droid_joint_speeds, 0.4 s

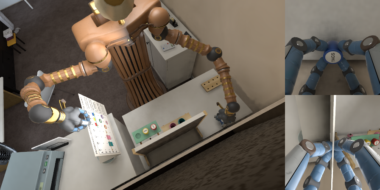R joints 96 104 -60 111 127 -106 -14, 440 -496 1351, 1 21 -98, 75 65 15, 3, tips 0 -10 178, 12 0 178, 0 12 178, -11 0 178. L joints 46 71 -96 68 72 -72 -23, 818 387 804, 11 0 -99, -66 75 -7, 36, tips 0 29 178, 27 0 179, 0 -27 179, -29 0 179. Torso joints 354. Base. Camera 854 -187 2141, -43 7 -90, 48 86 -17

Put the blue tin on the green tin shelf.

[0.00, 0.00, 0.00, 0.00, 0.00, 0.00, 0.00, 1.00, 0.000, 0.000, 0.000, 0.000, 0.000, 0.000, 0.000, 0.000, 0.000, 0.000, 0.000, 0.000, 0.23, 0.14, 0.01, 0.56, 0.03, -0.14, 0.03, 0.89, 0.000, 0.000, 0.000, 0.000, 0.000, 0.000, 0.000, 0.000, 0.000, 0.000, 0.000, 0.000, 0.000, 0.000, 0.000, 0.000]
